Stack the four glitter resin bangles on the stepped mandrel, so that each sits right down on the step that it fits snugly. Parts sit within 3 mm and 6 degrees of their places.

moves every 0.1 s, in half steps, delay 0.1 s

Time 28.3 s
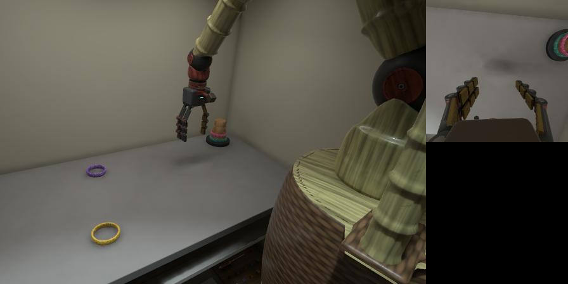C525 R495605489500600501571500570093e539459431

R454514394
R454514394
R455514396
R455516396
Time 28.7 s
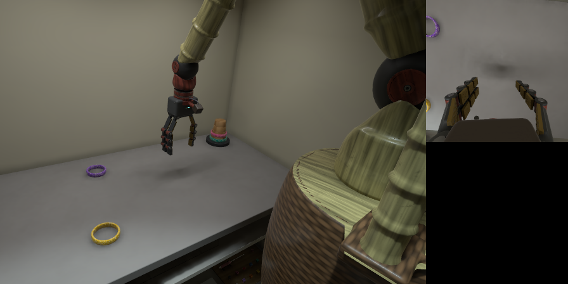C525 R485608467500600501571499570093e532456421

R455518396
R458520395
R456518399
R456518399
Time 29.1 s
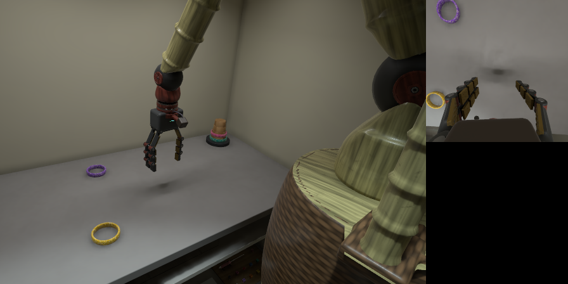C525 R476613446500600501571499570093e524456411

R457520397
R457522397
R454522398
R454522398
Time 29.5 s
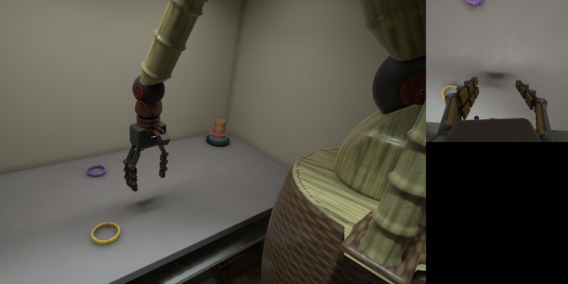C525 R466618425500600501571499570093e516458400

R456524399
R458526400
R458526400
R458528404
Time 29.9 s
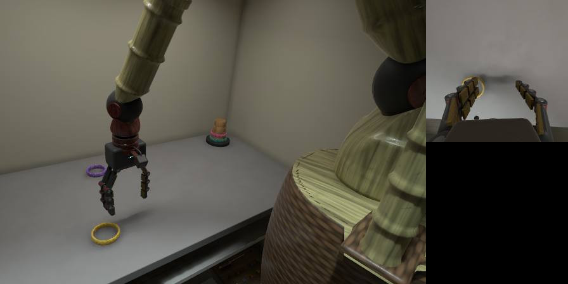C525 R457623404500600501571499570093e508462388

R463528413
R475524437
R484514461
R494506482
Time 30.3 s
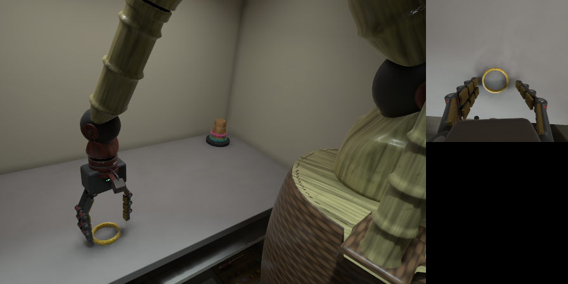C525 R450629388500600501571499570093e502468377

R499500493
R501498498
hold
hold
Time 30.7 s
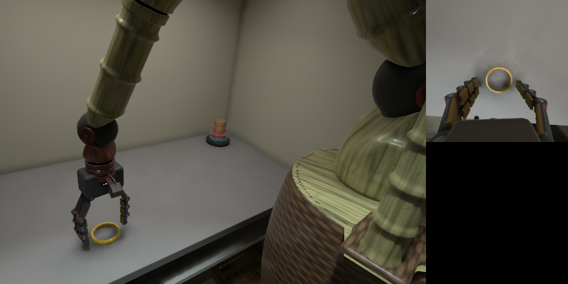C525 R449630387500600501571500570093e501469376

hold
R502498505
R502502512
R501510513
R502514512500500500473
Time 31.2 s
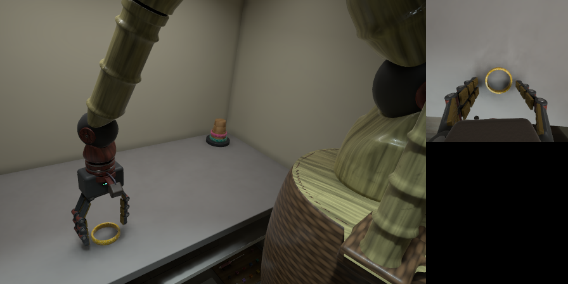C525 R449631387500600501571500570093e501470377

R501514507
R503510503
R502504501
hold
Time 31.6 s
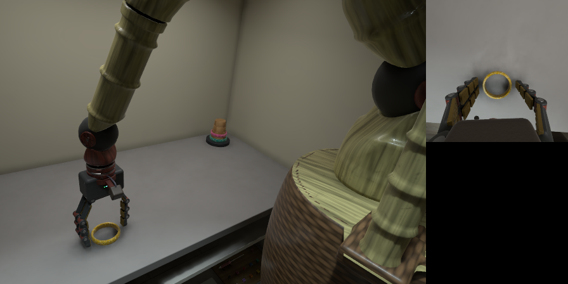C525 R448634389500600500571500570090e500473378

hold
hold
hold
hold
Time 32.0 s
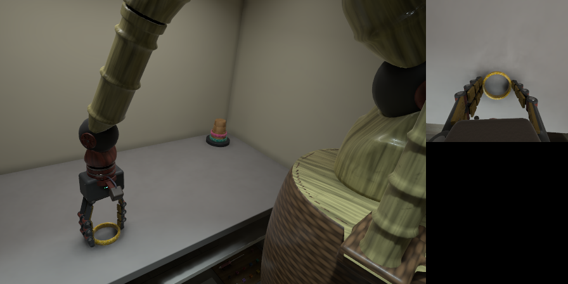C525 R448635389500600500571500570072e499473378

R511492515500500500492
R520486535
R534476564
R542470585
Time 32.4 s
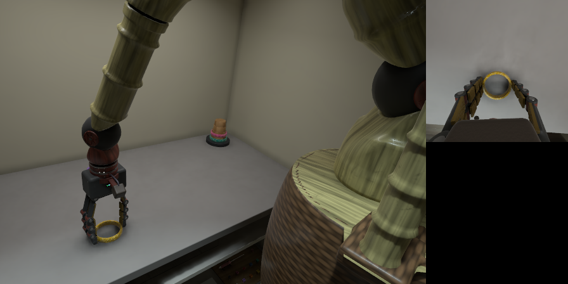C525 R450634392500600500571500571072e501472380

R549466599
R552468603
R553468605501500498504
R551468604
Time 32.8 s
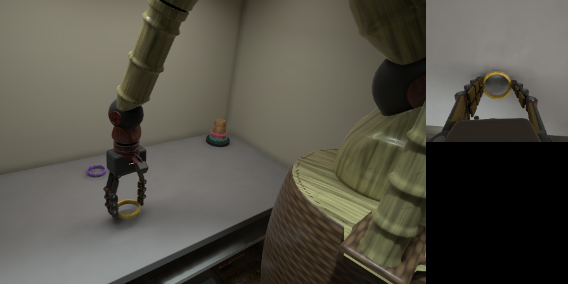C525 R459628411499600500571501570072e507467392

R551468604
R553470605
R552470607
R552468607
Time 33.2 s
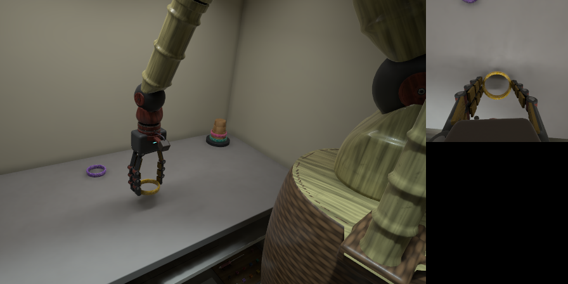C525 R469622433500600499571501570072e516463404

R553470605
R553472605
R553474605
R552472607
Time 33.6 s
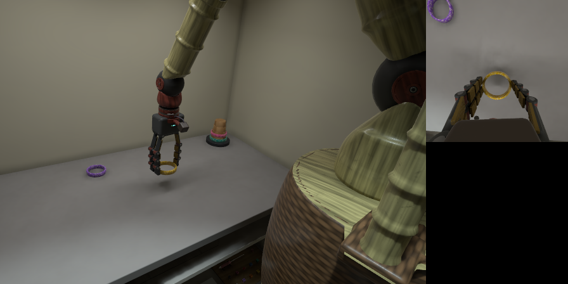C525 R479617454500600499571501570072e525461416

R552472607
R552474607
R552476607
R553478605
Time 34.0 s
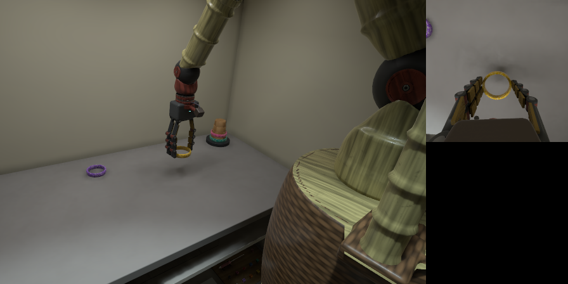C525 R489612476500600499571501570072e533461426

R550476606502502501500
R553478605
R553478605
R553480605
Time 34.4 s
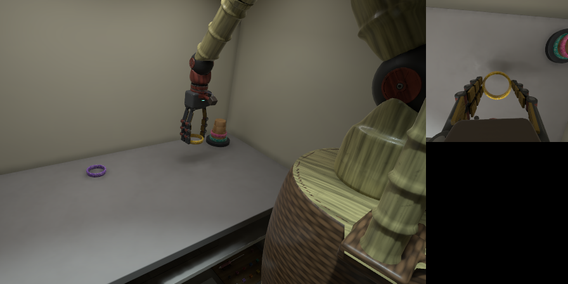C525 R499608498499600499572501570072e541464436

R550482606
R550484606
R551486604
R551486604
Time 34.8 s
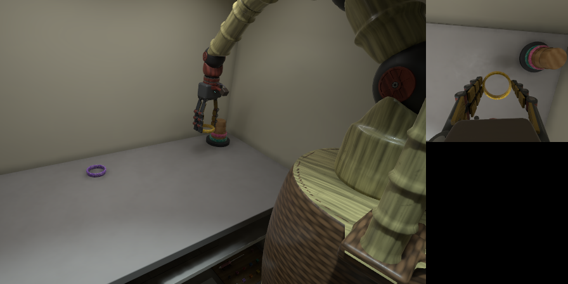C525 R510605521500600499572501570072e547471446

R551490604
R550492602
R544494586
R533496566
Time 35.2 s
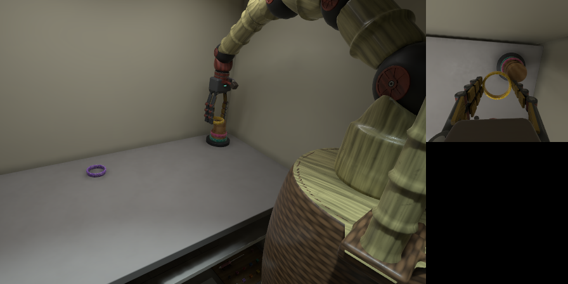C525 R520604543500600499572501570072e554484456

R521496542
R512496523
R506494507
R502496501
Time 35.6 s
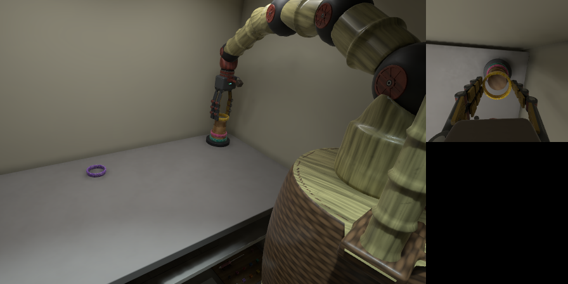C525 R525604554500600499572501570072e557493461

hold
hold
hold
hold
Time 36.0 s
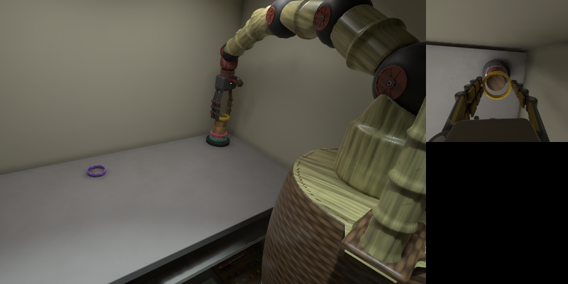C525 R525604555500600500572500570072e557495461

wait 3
R499494491
R498494490
hold
R501496494
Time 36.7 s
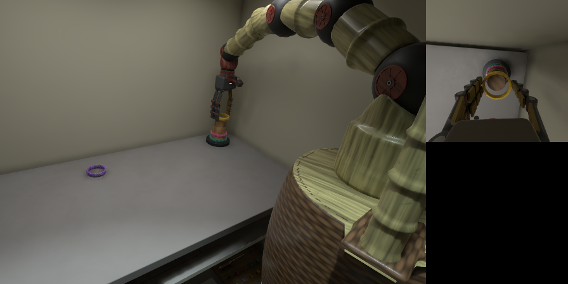C525 R525604554500600500572500570072e557493461

hold
hold
R502498496
R499502497
R499510497
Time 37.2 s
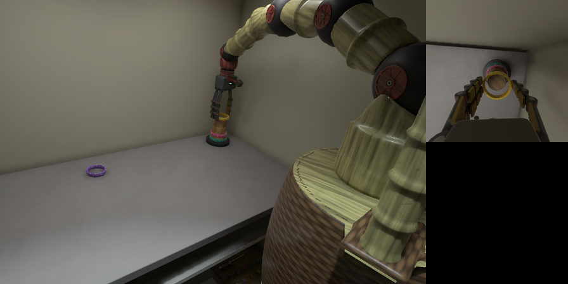C525 R525604554500600500572500570072e557494461

R499518497
R500528496
R500534496
R500538496
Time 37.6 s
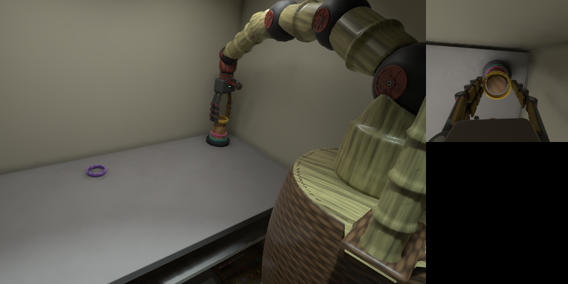C525 R525608554500600500572500570072e556498462

R502534496
R502530494
R502524494
R500514496
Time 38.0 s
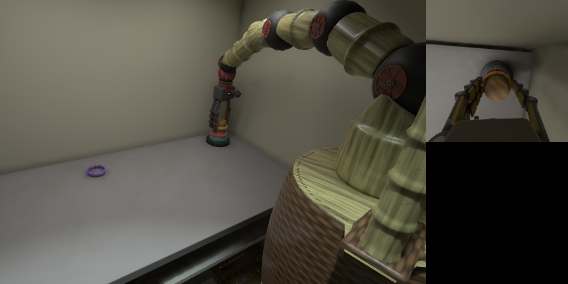C525 R525616554500600500572501570072e556504463

R500506496
hold
hold
R502500494500500500510
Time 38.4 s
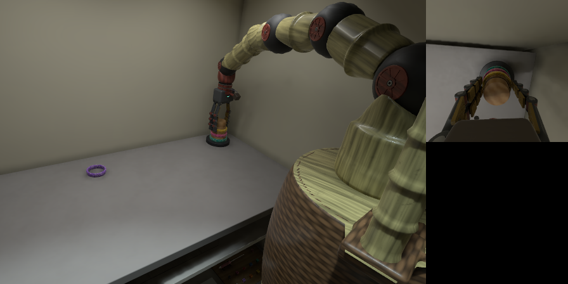C525 R525619554500600500572500570072e556506463

R502500494500500500505
hold
hold
R500496496
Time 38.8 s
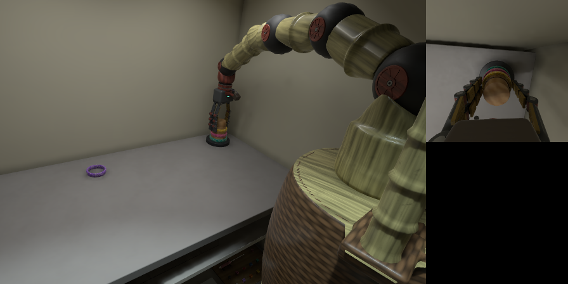C525 R525619554500600500572500570076e556506463

hold
hold
hold
R501486494500500500510
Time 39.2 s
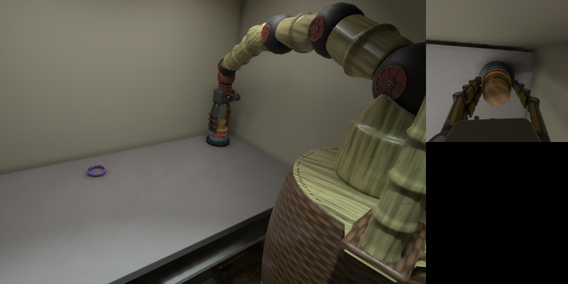C525 R525619554500600500572500570077e556506463

R502468496
R497444492
R490422487
R473424471
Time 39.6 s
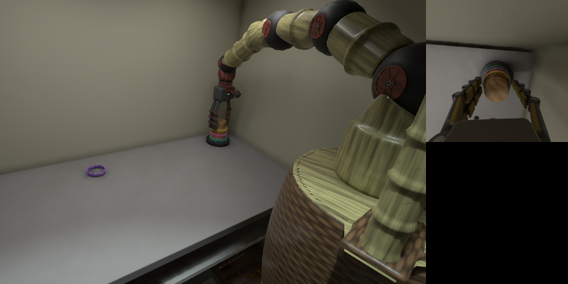C525 R525614554500600500572500570081e556501462

R454442454
R433470437
R418488428
R410500420
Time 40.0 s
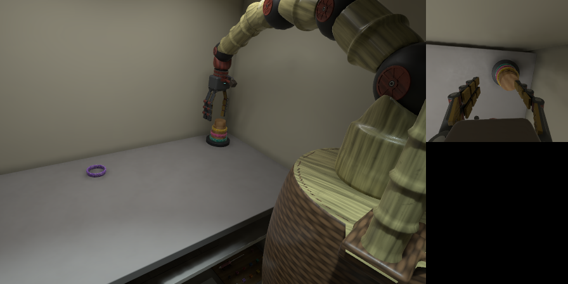C525 R516603546500600500572500570087e552488457

R411506419
R412506421
R413508419
R413510419
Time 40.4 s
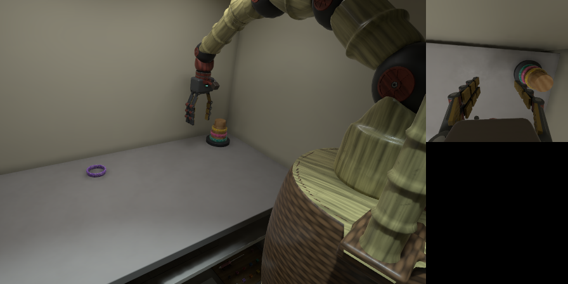C525 R498605531500600500572499570087e542482450

R411512419
R410514420497498501500
R411514423
R414516422
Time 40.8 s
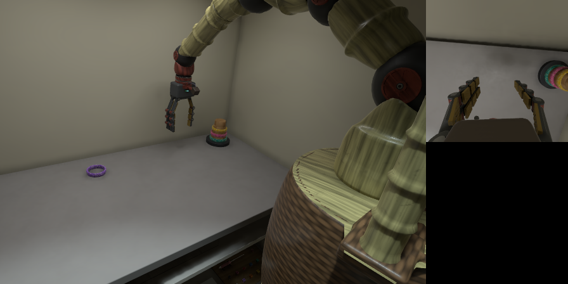C525 R479608515500600500571500570087e531481442

R414518420
R414520422
R415520423
R415522423
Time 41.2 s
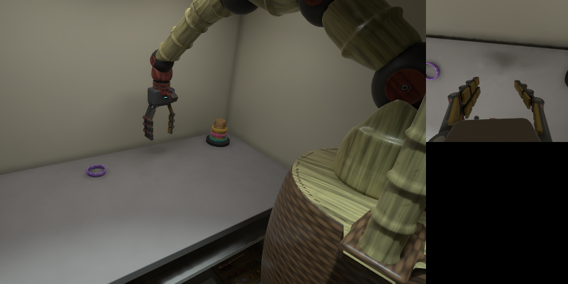C525 R461612499500600500571500570087e521483435

R415520425
R415524423
R415524425
R417526425
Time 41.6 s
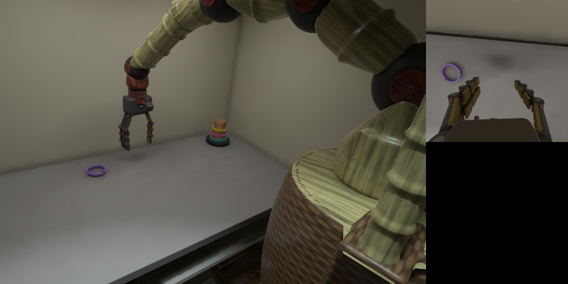C525 R443617484501600500571500570087e510489427

R418528426
R420530427
R423532430
R437530443
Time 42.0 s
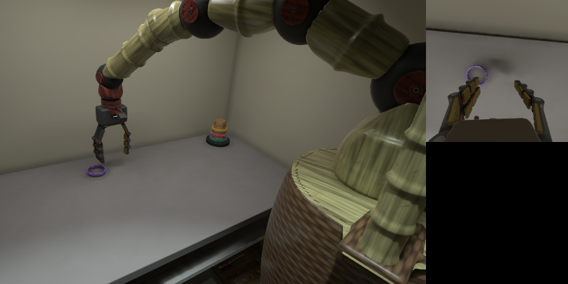C525 R426624469501600500571500570087e501499419

R459524459
R481512479
R496504490
R501498498
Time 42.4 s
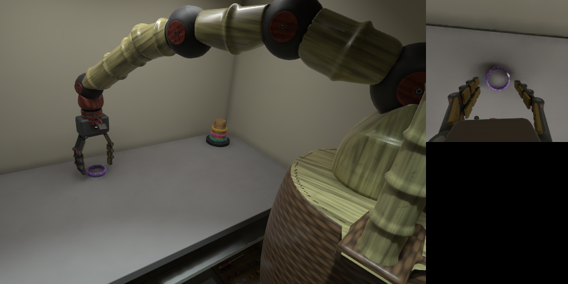C525 R415630460501600500571500570087e495508414

hold
hold
hold
R502498505
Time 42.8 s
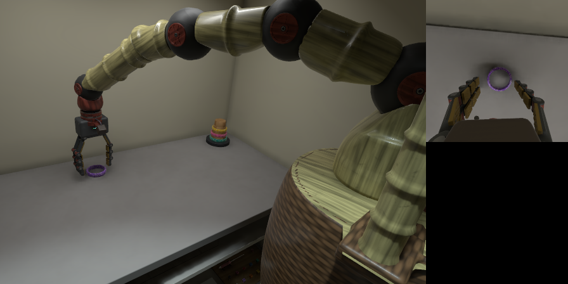C525 R415630459500600499571500570087e495509413

R504502510
R505508515
R503514512500500500473
R504516506
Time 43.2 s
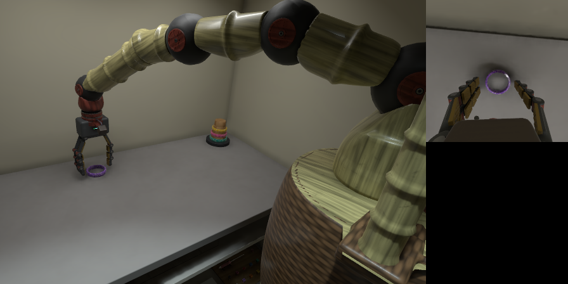C525 R414632462500600499571500570087e495512414

R504510502
R503502499
R505498498
hold
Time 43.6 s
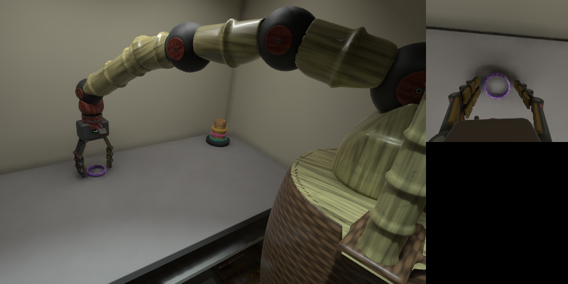C525 R414635463500600500571500570083e495516415

hold
hold
hold
R518490510
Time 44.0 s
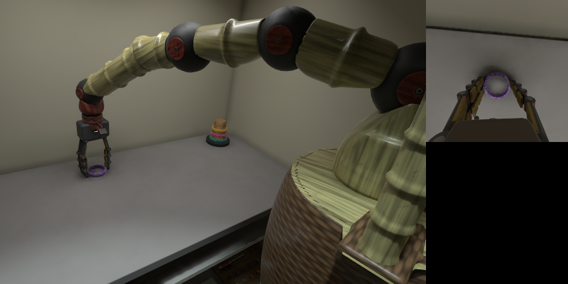C525 R414635463500600500571500570066e495516415

R534482523500500500492
R557470544
R573460557
R587458567e541466537
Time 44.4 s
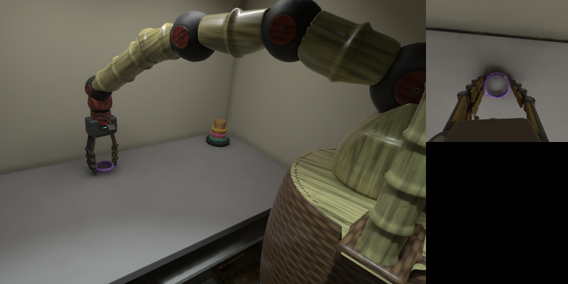C525 R422631469500600500571500570066e498510418

R592458570500500500500
R591460571
R591462571
R591464571
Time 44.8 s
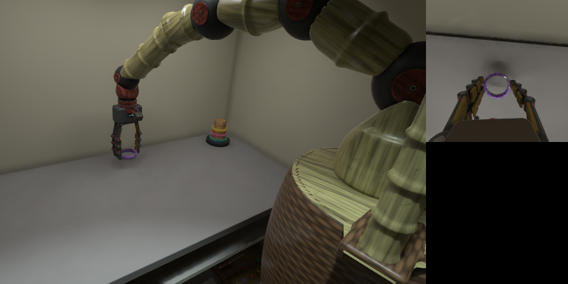C525 R439624483499600499571501570066e507498426

R591462573
R591462571
R593464572
R593466572
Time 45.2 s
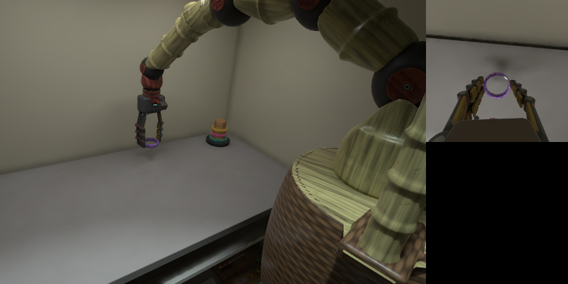C525 R457617498499600499571501570066e518490433

R592466574
R591468571
R591468573
R593470572503500499500
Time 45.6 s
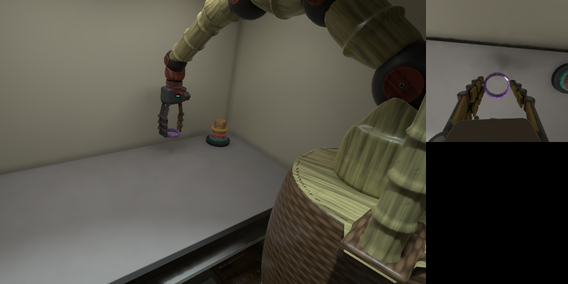C525 R476611513499600499571501570066e528485441

R593472572
R593474572
R591476571
R591480571
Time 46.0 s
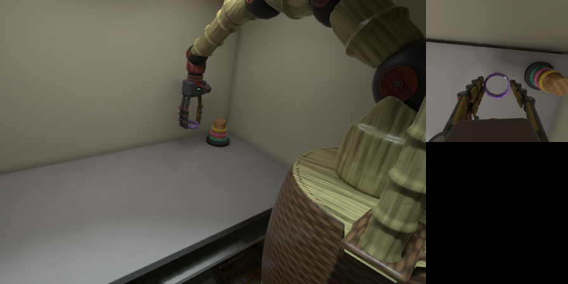C525 R494606529500600500571500570066e539484448

R591482571
R593484572
R590486571
R579492560
